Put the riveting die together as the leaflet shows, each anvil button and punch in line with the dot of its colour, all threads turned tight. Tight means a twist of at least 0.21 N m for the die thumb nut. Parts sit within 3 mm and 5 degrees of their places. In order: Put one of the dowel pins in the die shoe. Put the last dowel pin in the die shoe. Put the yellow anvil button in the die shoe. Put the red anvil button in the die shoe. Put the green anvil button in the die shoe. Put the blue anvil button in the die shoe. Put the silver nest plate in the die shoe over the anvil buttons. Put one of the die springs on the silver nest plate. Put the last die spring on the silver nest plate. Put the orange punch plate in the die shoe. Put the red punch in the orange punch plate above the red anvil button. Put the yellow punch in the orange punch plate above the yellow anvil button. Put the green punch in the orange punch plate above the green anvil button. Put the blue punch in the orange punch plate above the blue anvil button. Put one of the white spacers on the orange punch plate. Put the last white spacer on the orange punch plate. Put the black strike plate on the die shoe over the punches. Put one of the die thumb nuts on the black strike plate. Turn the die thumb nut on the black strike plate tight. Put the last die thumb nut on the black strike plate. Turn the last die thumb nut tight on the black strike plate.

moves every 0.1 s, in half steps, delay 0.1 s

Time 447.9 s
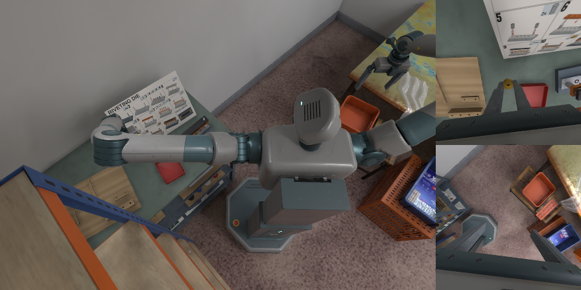C565 R677737437500600500600500498128e704630367 L390784378508599490575501566027e415662328

L611474594500462498500
L615474590502462500500
L618474585502462500500
L622474581502462500500e504484546
L625474576502462498500
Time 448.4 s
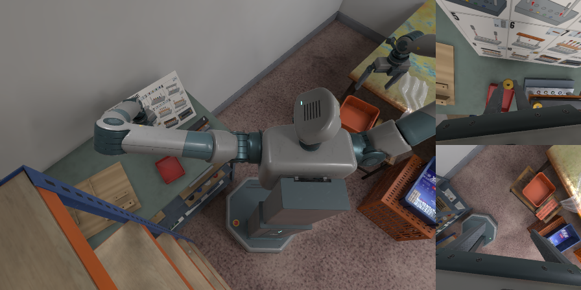C565 R677737437500600500600500498128e704630367 L411780395510599492557501582027e415659334

L627474574502462498500
L628474570502464498500
L632476565502464498500
L633476561502464498500
L635478559502464498500e505496570
